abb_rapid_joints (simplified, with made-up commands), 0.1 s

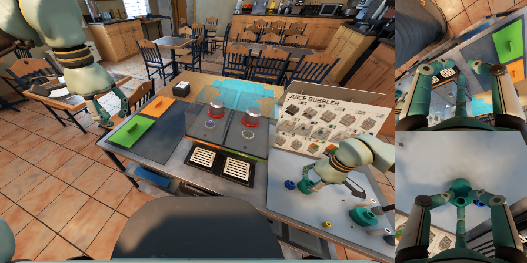R joints 76 87 -95 114 -124 86 105, 335 -482 62, 0 0 -100, 21 98 0, 30, tips 0 -22 146, 20 12 146, -20 11 146. L joints 114 51 -83 112 -117 136 83, 408 252 365, 1 0 -100, 37 93 0, 30, tips 0 23 147, 20 -11 147, -20 -12 147. Torso joints 359. Base. Camera 105 -1 615, 69 0 -72, 0 -100 0
T_ROB_R: MoveAbsJ [75.7,87.2,-95.4,114.1,-124.1,85.9,105.3], v10, fine, tool0;
T_ROB_R: g_MoveTo 29.9;
T_ROB_R: Set_thumb [0.0,-22.5,146.2];
T_ROB_R: Set_index [20.5,11.8,146.2];
T_ROB_R: Set_middle [-19.9,11.1,146.2];
T_ROB_L: MoveAbsJ [114.1,50.9,-83.5,112.1,-116.8,135.7,82.9], v10, fine, tool0;
T_ROB_L: g_MoveTo 30.0;
T_ROB_L: Set_thumb [0.0,22.9,146.9];
T_ROB_L: Set_index [20.0,-11.4,146.9];
T_ROB_L: Set_middle [-19.9,-11.5,146.7];
Set_torso [359.1];
Set_base [0.0,0.0,0.0];

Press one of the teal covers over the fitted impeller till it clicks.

T_ROB_R: MoveAbsJ [75.3,87.2,-95.6,114.1,-124.1,85.2,105.7], v40, fine, tool0;
T_ROB_R: g_MoveTo 22.5;
T_ROB_R: Set_thumb [0.0,-18.4,146.2];
T_ROB_R: Set_index [16.9,9.7,146.2];
T_ROB_R: Set_middle [-16.8,9.7,146.2];
T_ROB_L: g_MoveTo 29.8;
T_ROB_L: Set_thumb [0.0,23.0,147.0];
T_ROB_L: Set_index [19.5,-11.7,147.0];
T_ROB_L: Set_middle [-20.3,-11.1,146.8];
